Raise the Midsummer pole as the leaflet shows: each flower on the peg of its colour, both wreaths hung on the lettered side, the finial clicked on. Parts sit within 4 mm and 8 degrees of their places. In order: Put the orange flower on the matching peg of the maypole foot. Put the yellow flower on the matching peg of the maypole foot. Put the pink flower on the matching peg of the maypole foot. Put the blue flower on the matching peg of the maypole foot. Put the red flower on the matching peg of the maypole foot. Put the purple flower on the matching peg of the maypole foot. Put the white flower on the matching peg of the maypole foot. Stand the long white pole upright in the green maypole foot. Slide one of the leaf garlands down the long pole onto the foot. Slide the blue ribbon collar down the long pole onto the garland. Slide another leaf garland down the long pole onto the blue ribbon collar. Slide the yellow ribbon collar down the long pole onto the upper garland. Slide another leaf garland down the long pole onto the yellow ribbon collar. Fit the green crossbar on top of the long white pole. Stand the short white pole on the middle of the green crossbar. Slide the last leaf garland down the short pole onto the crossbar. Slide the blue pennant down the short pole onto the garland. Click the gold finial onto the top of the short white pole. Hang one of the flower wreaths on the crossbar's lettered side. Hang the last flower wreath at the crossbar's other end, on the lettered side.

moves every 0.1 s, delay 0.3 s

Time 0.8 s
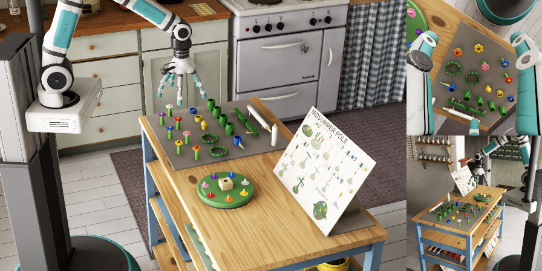C530 R480750762500600500510500599158t500410647i585472647m553573647r447573647l415472647e396634741

B508535501
B505523501
B502510500
hold
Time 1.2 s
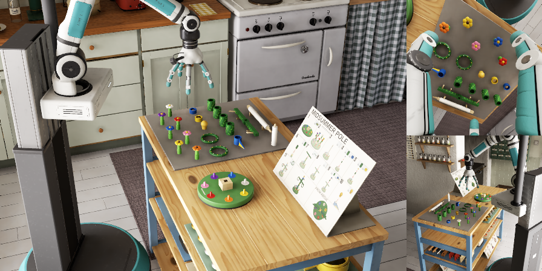C530 R487750782500600499510501600158t500410647i585472647m553573647r447573647l415472647e402634761

hold
hold
hold
hold
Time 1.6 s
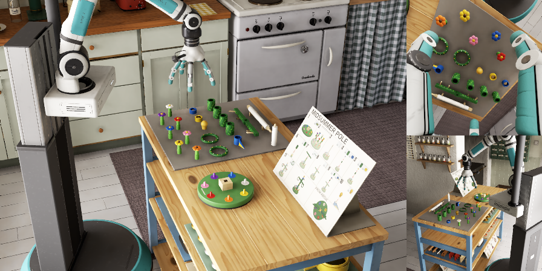C530 R487749783500600500510500599158t500410647i585472647m553573647r447573647l415472647e403633764

hold
hold
R499504494t500501500i499500500m499499500r501499500l501500500
R500509489500499500500t500505500i495502500m497496500r503496500l505502500
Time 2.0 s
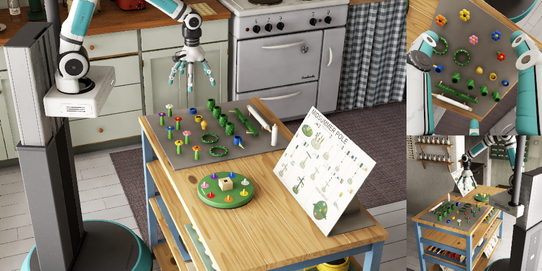C530 R488750784500600500510500600158t500410647i585472647m553573647r447573647l415472647e403634764

R500511486500498500500t500508500i492503500m495494500r505494500l508503500
R499511485500498500500t500510500i491503500m494492500r506492500l509503500
R499512486t500510500i491503500m494492500r506492500l509503500
R499512486500499500500t500508500i490503500m494491500r506491500l510503500
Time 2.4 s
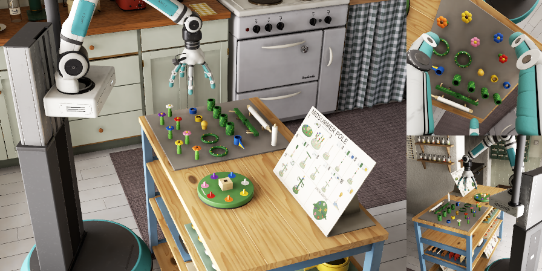C530 R488753781500600500508500600153t500415647i580474647m550569647r450569647l420474647e405634763

R500511486500498500500t500506500i490503500m494491500r506491500l510503500
R500511486500498499500t500505500i490503500m494491500r506491500l510503500
R499511486t500506500i490503500m494491500r506491500l510503500
R499511486500499500500t500507500i490503500m494491500r506491500l510503500
